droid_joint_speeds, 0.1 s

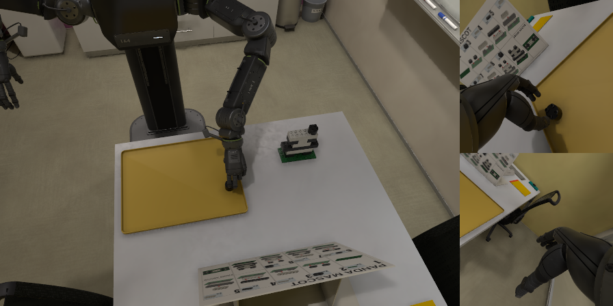R joints 27 107 -7 128 93 -66 38, 409 -352 1057, 0 0 -100, 100 0 0, 81, tips 13 -10 103, 18 89 104, 3 90 105, -11 90 102, -24 88 86. L joints 96 36 -121 77 69 -38 55, 660 217 818, 0 0 -100, -100 6 0, 39, tips 13 -13 104, 19 -65 105, 5 -65 105, -8 -34 55, -18 -33 50. Torso joints 640. Base. Camera 1183 98 1709, -57 12 -81, 20 98 1

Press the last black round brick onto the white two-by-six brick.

[0.00, 0.00, 0.00, 0.00, 0.00, 0.00, 0.00, 0.00, 0.000, 0.000, 0.000, 0.000, 0.000, 0.000, 0.000, 0.000, 0.000, 0.000, 0.000, 0.000, 0.000, 0.000, 0.000, -0.03, -0.01, -0.01, 0.01, -0.05, 0.01, 0.05, 0.51, 0.000, 0.000, 0.000, 0.000, 0.000, 0.000, 0.000, 0.000, 0.000, 0.000, 0.000, 0.000, 0.000, 0.000, 0.000, 0.000, 0.000, 0.000, 0.00]
